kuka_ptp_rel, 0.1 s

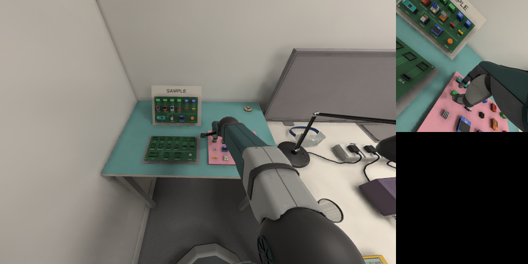R joints -87 37 82 24 6, 81 678 46, -6 1 -100, 14 99 0, 10, tips 15 29 124, 15 64 125, 6 44 74. Torso joints 477. Base. Head 83 49. Camera -51 250 605, 7 65 -76, 99 -11 0

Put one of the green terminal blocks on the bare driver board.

PTP_REL {A1 0.09, A2 0.53, A3 0.47, A4 -1.02, A5 -0.07}
GRIP(10.3)
